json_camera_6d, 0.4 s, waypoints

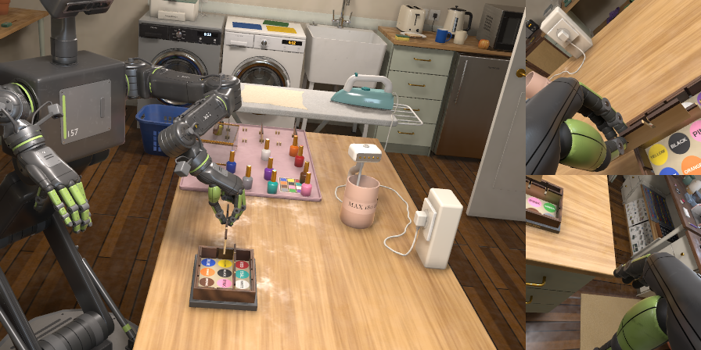R -391 75 1115, -10 91 41, 90 26 -35, 96, tips 15 -12 123, 21 106 124, 4 106 125, -13 107 122, -28 104 102. L -82 102 1326, 0 90 43, -100 2 -3, 0, tips 15 -39 124, 23 -53 125, 6 -54 125, -10 -43 56, -22 -42 51. Base. Camera 1626, 11 -91 -41
{"right": {"position": [-0.391, 0.075, 1.115], "rotation": [0.422, -0.334, 0.843, 0.901, 0.260, -0.348], "gripper": 0.096, "thumb": [0.015, -0.012, 0.123], "index": [0.021, 0.106, 0.124], "middle": [0.004, 0.106, 0.125], "ring": [-0.013, 0.107, 0.122], "little": [-0.028, 0.104, 0.102]}, "left": {"position": [-0.082, 0.102, 1.326], "rotation": [0.040, 0.427, -0.903, -0.999, 0.021, -0.034], "gripper": 0.000, "thumb": [0.015, -0.039, 0.124], "index": [0.023, -0.053, 0.125], "middle": [0.006, -0.054, 0.125], "ring": [-0.010, -0.043, 0.056], "little": [-0.022, -0.042, 0.051]}, "base": [0.000, 0.000, 0.000]}

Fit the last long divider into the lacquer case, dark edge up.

{"right": {"position": [-0.392, 0.076, 1.115], "rotation": [0.422, -0.335, 0.842, 0.901, 0.260, -0.348], "gripper": 0.096, "thumb": [0.015, -0.012, 0.123], "index": [0.021, 0.106, 0.124], "middle": [0.004, 0.106, 0.125], "ring": [-0.013, 0.107, 0.122], "little": [-0.028, 0.104, 0.102]}, "left": {"position": [-0.098, 0.158, 1.283], "rotation": [0.043, 0.420, -0.907, -0.999, 0.026, -0.036], "gripper": 0.000, "thumb": [0.015, -0.048, 0.121], "index": [0.022, -0.049, 0.124], "middle": [0.006, -0.050, 0.123], "ring": [-0.010, -0.043, 0.055], "little": [-0.021, -0.042, 0.051]}, "base": [0.000, 0.000, 0.000]}
